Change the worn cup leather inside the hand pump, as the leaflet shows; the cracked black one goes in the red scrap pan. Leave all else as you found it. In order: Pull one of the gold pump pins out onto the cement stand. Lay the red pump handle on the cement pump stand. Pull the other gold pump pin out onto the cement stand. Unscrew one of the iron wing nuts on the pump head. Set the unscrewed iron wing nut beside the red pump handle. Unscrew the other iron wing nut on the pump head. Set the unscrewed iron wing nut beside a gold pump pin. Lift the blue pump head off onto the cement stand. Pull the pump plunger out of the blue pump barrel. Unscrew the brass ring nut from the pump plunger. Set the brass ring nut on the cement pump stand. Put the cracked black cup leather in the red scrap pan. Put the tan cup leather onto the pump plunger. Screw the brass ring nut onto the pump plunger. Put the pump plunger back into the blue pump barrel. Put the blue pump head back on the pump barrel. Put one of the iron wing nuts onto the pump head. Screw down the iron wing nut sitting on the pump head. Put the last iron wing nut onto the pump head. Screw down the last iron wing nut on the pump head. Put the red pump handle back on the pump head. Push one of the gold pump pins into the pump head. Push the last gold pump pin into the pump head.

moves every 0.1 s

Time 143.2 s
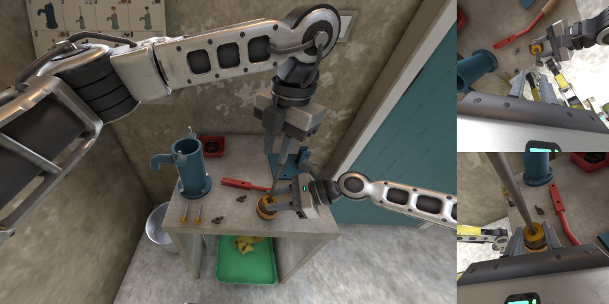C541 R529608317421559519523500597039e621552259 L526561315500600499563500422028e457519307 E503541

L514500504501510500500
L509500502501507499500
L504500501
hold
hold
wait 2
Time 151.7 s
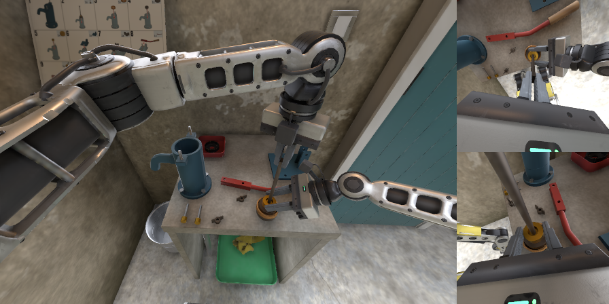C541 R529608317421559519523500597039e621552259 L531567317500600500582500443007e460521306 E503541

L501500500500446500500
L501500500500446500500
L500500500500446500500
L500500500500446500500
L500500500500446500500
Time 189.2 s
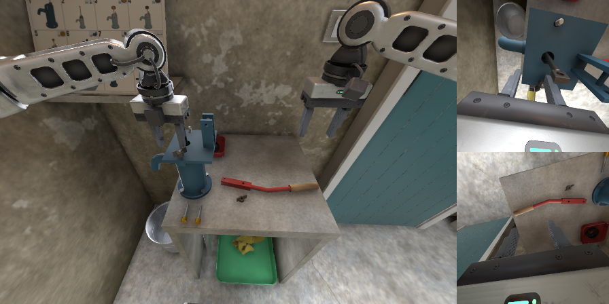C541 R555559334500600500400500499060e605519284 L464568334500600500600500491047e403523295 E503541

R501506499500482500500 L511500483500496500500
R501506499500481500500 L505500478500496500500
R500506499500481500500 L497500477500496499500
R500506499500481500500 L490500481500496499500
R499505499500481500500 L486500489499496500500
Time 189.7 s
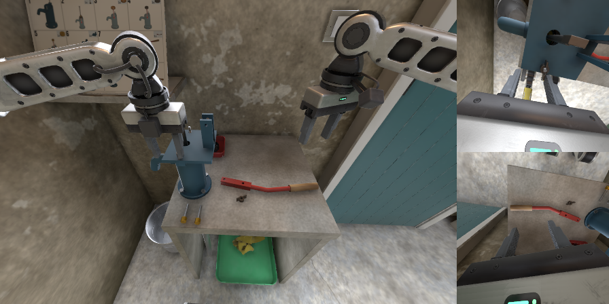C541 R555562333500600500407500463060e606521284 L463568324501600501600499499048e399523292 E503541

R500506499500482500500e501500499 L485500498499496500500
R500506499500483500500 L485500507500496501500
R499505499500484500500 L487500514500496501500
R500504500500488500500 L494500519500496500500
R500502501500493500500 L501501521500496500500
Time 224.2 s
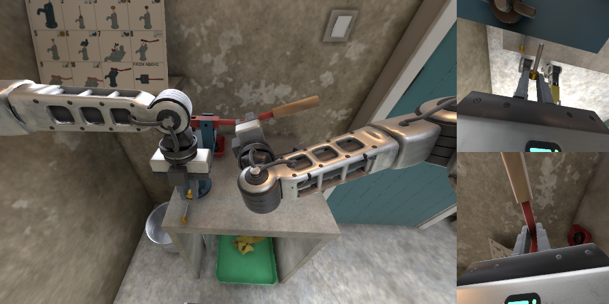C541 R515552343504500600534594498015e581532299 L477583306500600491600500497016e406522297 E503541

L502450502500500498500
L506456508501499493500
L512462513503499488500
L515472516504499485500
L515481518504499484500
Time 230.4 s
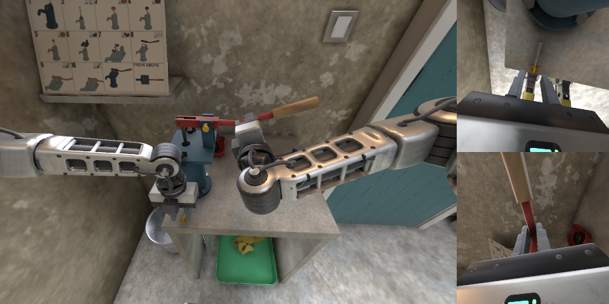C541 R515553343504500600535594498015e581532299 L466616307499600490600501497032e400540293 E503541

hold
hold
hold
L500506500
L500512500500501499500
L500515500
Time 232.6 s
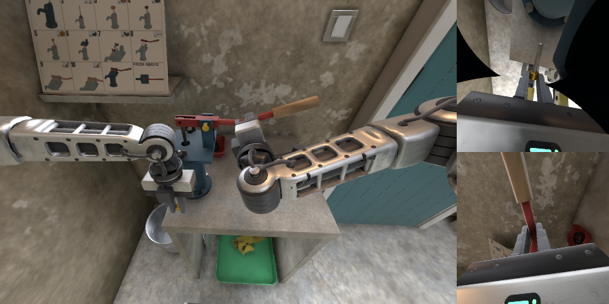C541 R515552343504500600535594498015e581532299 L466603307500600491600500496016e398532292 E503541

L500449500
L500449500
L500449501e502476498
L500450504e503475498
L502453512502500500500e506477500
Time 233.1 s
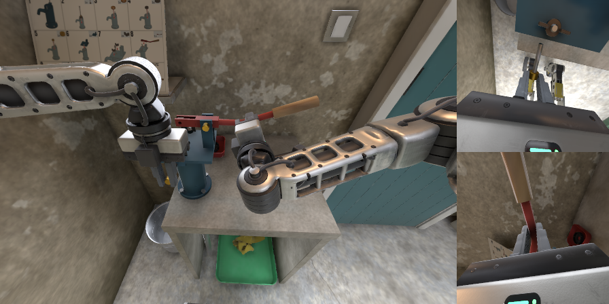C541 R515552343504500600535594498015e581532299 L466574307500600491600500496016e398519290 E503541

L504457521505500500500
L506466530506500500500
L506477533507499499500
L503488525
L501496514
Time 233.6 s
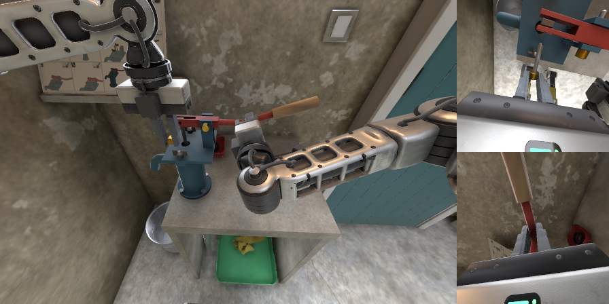C541 R515553343504500600535594498015e581532299 L469555322501600500600499497016e403512293 E503541

L500501506
hold
hold
L500500500
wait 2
L500500501500501500500
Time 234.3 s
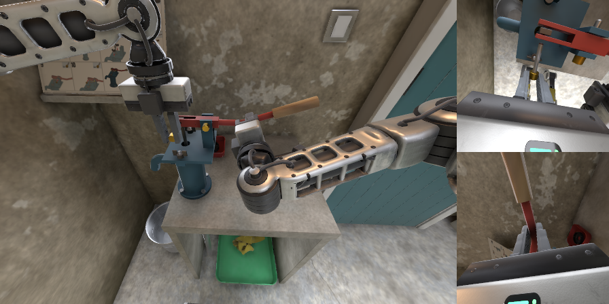C541 R515553343504500600535594498015e581532299 L469555323501600500600499496016e404513293 E503541

L500500503500502501500
L500500509500502501500
L501500513
L501500509
hold
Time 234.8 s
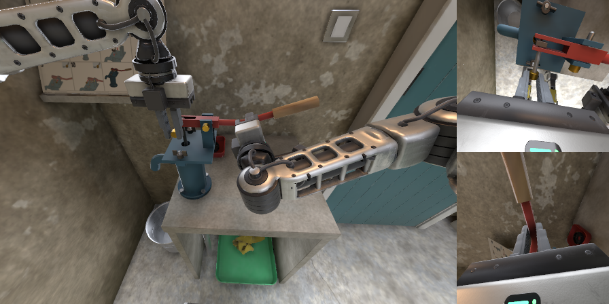C541 R515553343504500600535594498015e581532299 L469556327500600500600500495016e406513295 E503541

hold
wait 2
L501499510
L501499519
L501500522
L501500519
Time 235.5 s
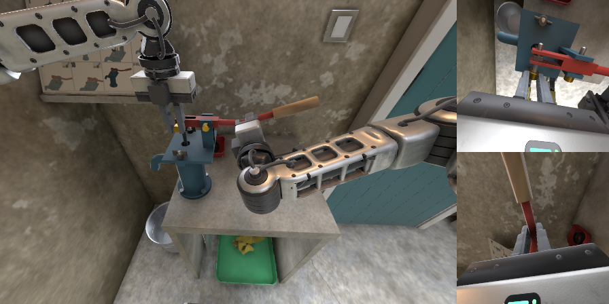C541 R515553343504500600535594498015e581532299 L469555334500600500600500494016e409513296 E503541

L501500511
L500500504
hold
hold
hold
L500500500500500500516
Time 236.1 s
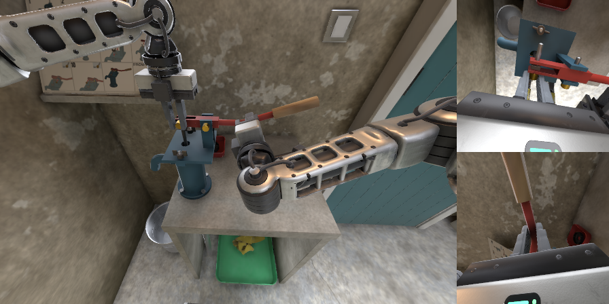C541 R515553343504500600535594498015e581532299 L469555337500600500600500494016e410513297 E503541

hold
hold
hold
hold
hold
R500500500500500500529
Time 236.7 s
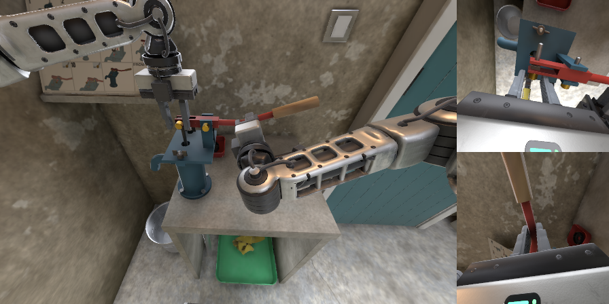C541 R515553343504500600535594498015e581532299 L469555337500600500600500494032e410513297 E503541

hold
hold
hold
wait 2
R499500486 L500499492e496495496
R498503474500499500500 L499497483
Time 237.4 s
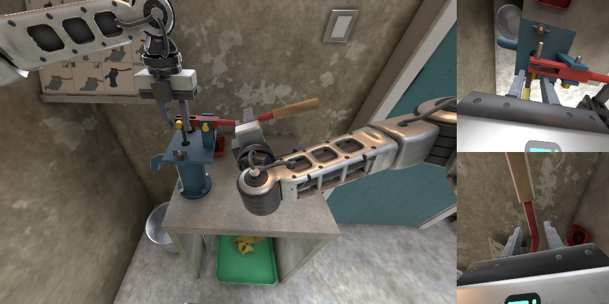C541 R515552343504500600535594498044e581533299 L469555336500600500600500494032e409512297 E503541

R496517476500495500500e497507501 L496493474
R494532484500491500500 L494490468
R492540491500488500500 L491487464
R492542495500487500500e512528492 L489484464
R493536497500489500500e516529490 L490486470
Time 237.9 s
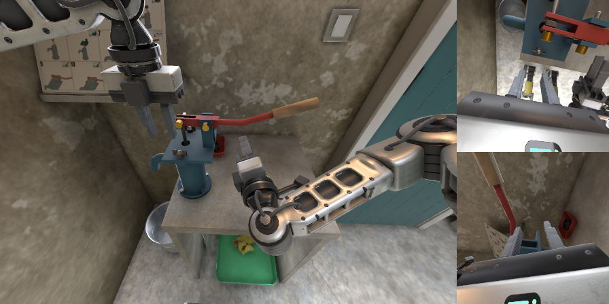C541 R511569333487500599534594505044e582542298 L465549318500600501600500494032e401510290 E503541

R496526498500492500500e512524490 L493490478
R498513499e507513494 L496496488
R499504500
L500500500
hold
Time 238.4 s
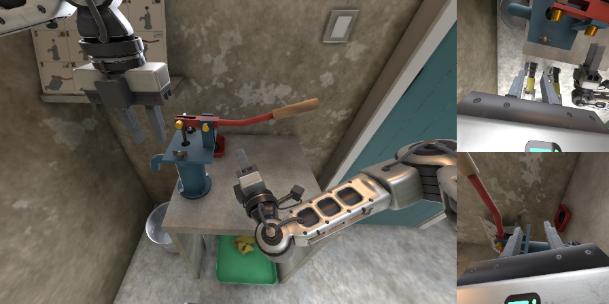C541 R510576332480500598534594507044e586549295 L463547312500600500600500494032e398509287 E503541

hold
hold
hold
hold
hold
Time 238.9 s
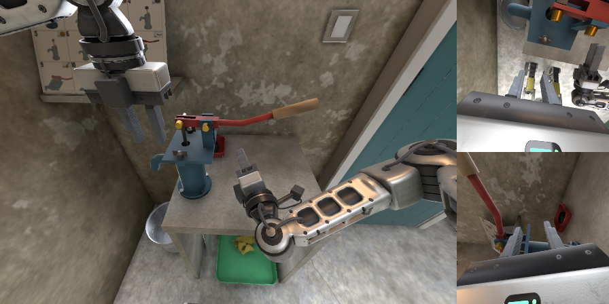C541 R510576332480500598534594507044e585548295 L463547312500600500600500494032e398509287 E503541

hold
hold
hold
hold
hold
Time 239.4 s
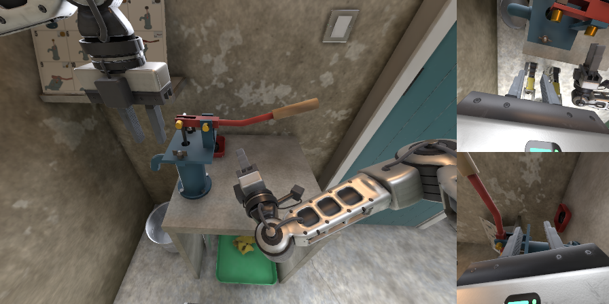C541 R510576332480500598534594507044e586548295 L463547312500600500600500494032e398509287 E503541

done
